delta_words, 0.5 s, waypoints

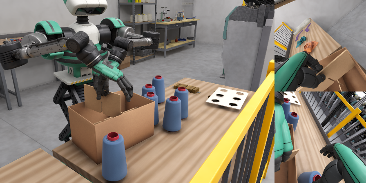R -84 309 735, 0 100 1, 100 0 3, 89, tips 15 -5 124, 21 99 125, 4 99 125, -13 100 121, -28 100 105. L -149 345 867, -7 100 -4, 64 8 76, 0, tips 15 -39 124, 21 -54 126, 5 -53 125, -12 -51 122, -28 -51 110. Base. Camera 597, 0 37 93, 100 0 0

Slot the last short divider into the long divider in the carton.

R right 0 close 1t500500500i500500500m500500500r500500500l500500500 L left 1 down 57 away 1 cw 17t501484494i499511496m500501499r500503498l500500500 B500500500
